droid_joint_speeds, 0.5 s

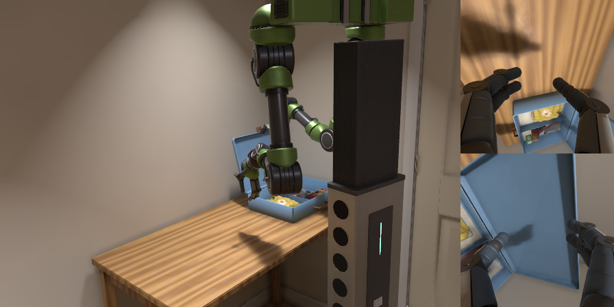R joints 3 16 101 9 -106 -4, 675 -214 340, 78 14 -61, 62 -5 78, 87, tips 0 -52 146, 12 51 147, -12 51 147. L joints -28 -25 120 -33 -48 -136, 404 113 202, 27 -3 -96, 96 6 27, 47, tips 0 32 146, 12 -31 147, -12 -31 147. Torso joints 817. Base. Camera -940 1065 782, 81 -53 -24, -56 -83 -5

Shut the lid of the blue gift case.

[-0.13, 0.50, -0.68, -0.20, -0.01, -0.11, 0.28, 0.000, -0.002, 0.000, 0.000, 0.003, 0.000, 0.000, 0.003, 0.000, 0.00, 0.00, 0.00, 0.00, 0.00, 0.00, 0.63, 0.000, 0.000, 0.000, 0.000, 0.000, 0.000, 0.000, 0.000, 0.000, 0.000, 0.000, 0.000, 0.000]
